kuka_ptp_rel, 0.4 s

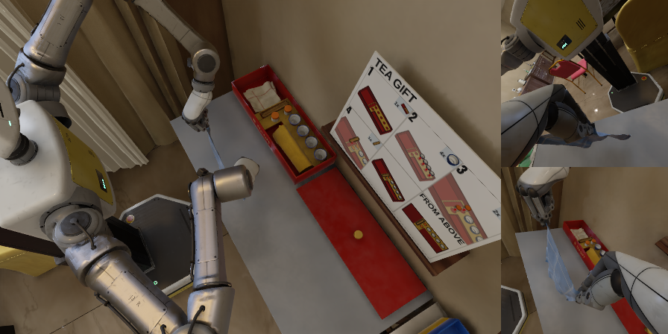R joints 77 88 -73 141 89 -55 42, 479 -228 284, -26 3 -96, 80 56 -20, 0, tips 17 41 135, 19 54 135, 7 48 68, -11 47 60. L joints 125 39 -136 104 -2 52 37, 478 0 285, 14 -16 -98, 93 37 7, 0, tips 17 -43 135, 18 -57 136, 7 -49 68, -11 -47 61. Torso joints 758. Base. Camera 405 -563 1169, 14 37 -92, 87 -48 -6

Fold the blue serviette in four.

R: PTP_REL {A1 -0.09, A2 0.10, A3 0.04, A4 -0.09, A5 0.19, A6 0.19, A7 -0.47}
L: PTP_REL {A1 0.01, A2 -0.05, A3 -0.02, A4 0.00, A5 0.04, A6 -0.02, A7 -0.01}
